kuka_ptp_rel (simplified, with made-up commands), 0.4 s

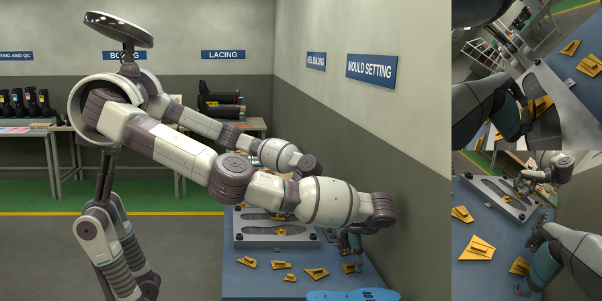R joints 79 27 -66 34 105 -82 -99, 837 -286 866, 1 0 -100, -11 99 0, 87, tips 21 2 154, 34 112 155, 9 108 155. L joints 73 21 -73 69 102 -105 -132, 627 32 864, -8 -21 -97, 99 6 -10, 0, tips 24 -43 133, 27 -71 135, 9 -55 79. Torso joints 540. Base. Camera 439 -1426 1547, -2 97 -26, 100 1 -1

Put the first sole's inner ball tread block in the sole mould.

R: PTP_REL {A1 -0.01, A2 0.03, A3 0.00, A4 0.07, A5 0.00, A6 0.01, A7 0.03}
R: GRIP(58.6)
R: SET_thumb({thumb_x 0.0, thumb_y 11.8, thumb_z 0.6})
R: SET_index({index_x -0.1, index_y -13.8, index_z 0.6})
R: SET_middle({middle_x 0.0, middle_y -14.1, middle_z 0.1})
L: PTP_REL {A1 -0.06, A2 0.11, A3 0.04, A4 -0.24, A5 -0.12, A6 -0.08, A7 -0.36}
